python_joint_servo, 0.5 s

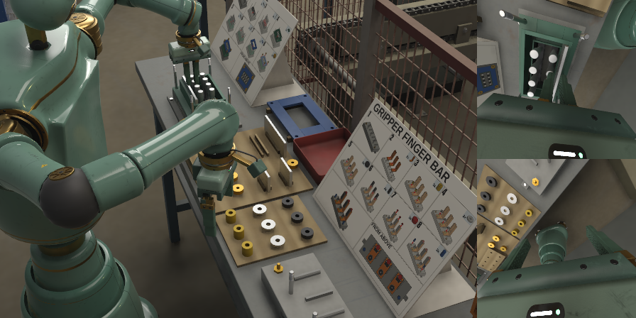R joints 121 49 -105 104 -109 109 -152, 471 -245 220, 0 -1 -100, -17 -98 1, 110. L joints 98 96 -93 132 123 -107 4, 313 413 124, 1 0 -100, -91 -41 -1, 12. Torso joints 330. Base. Camera 607 -1144 1041, -8 79 -61, 100 9 -2
right.servo_j([2.109, 0.851, -1.836, 1.815, -1.909, 1.899, -2.652])
right.gripper.move(0.110)
left.servo_j([1.710, 1.684, -1.615, 2.297, 2.141, -1.869, 0.065])
left.gripper.move(0.012)
torso.move(0.330)
base.move(0.000, 0.000, 0.000)

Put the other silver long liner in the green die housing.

right.servo_j([2.107, 0.851, -1.837, 1.814, -1.909, 1.897, -2.652])
left.servo_j([1.707, 1.269, -1.575, 2.077, 2.194, -1.914, 0.277])
left.gripper.move(0.024)
